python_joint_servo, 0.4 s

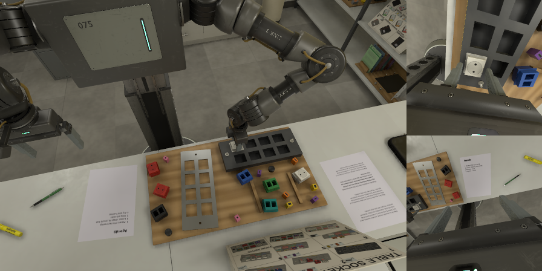R joints 123 33 -102 140 -72 22 -162, 367 -202 429, 0 0 -100, 0 -100 0, 110. L joints 65 55 -124 127 -49 -42 61, 253 338 68, 0 0 -100, 100 0 0, 52. Torso joints 849. Base. Camera 745 130 935, -54 7 -84, 20 98 -4
right.servo_j([2.148, 0.570, -1.780, 2.445, -1.263, 0.392, -2.827])
right.gripper.move(0.110)
left.servo_j([1.136, 0.955, -2.157, 2.213, -0.863, -0.728, 1.056])
left.gripper.move(0.052)
torso.move(0.849)
base.move(0.000, 0.000, 0.000)

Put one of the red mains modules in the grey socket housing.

right.servo_j([2.145, 0.572, -1.782, 2.445, -1.263, 0.389, -2.830])
left.servo_j([1.228, 0.706, -2.195, 2.319, -1.052, -0.750, 1.255])
left.gripper.move(0.054)
base.move(0.000, 0.000, 0.001)
